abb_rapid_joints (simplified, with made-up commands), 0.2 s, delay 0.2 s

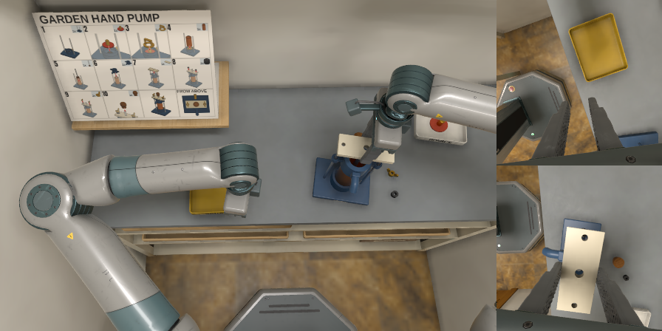R joints 119 31 -104 104 -66 86 -10, 563 -131 1073, 0 0 -100, 98 -19 0, 56. L joints 103 44 -88 130 104 -93 -14, 451 179 1009, 0 0 -100, 98 -18 0, 31. Torso joints 654. Base. Camera 208 165 1916, 35 -1 -94, -2 -100 0
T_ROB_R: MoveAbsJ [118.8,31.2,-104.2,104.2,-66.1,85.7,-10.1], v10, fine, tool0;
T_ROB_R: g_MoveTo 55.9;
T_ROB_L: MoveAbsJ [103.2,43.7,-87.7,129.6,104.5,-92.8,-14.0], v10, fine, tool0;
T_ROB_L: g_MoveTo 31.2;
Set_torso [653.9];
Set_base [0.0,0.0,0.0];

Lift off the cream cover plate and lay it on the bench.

T_ROB_R: MoveAbsJ [119.1,38.1,-105.1,103.3,-67.3,88.5,-13.2], v200, fine, tool0;
T_ROB_R: g_MoveTo 44.4;
T_ROB_L: MoveAbsJ [103.2,43.7,-87.7,129.6,104.4,-92.8,-13.9], v10, fine, tool0;
